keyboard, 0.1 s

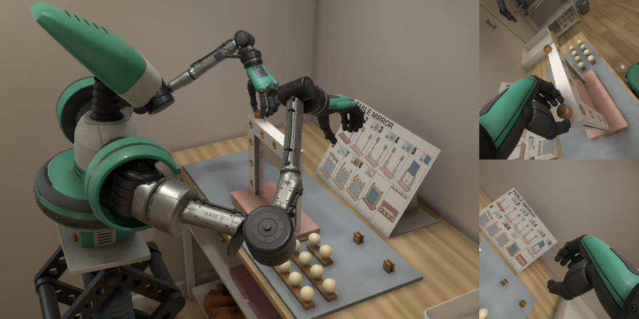R 231 609 1207, 31 94 13, 67 -31 67, 37, tips 15 21 124, 21 73 126, 4 72 126, -13 73 121, -27 75 109. L 45 701 1545, 1 100 0, -51 0 86, 34, tips 15 -23 124, 21 -71 126, 4 -72 125, -13 -72 121, -27 -74 109. Base. Camera 1026, -1 49 87, 100 2 0

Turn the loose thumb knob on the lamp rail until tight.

R> x1 L> q9
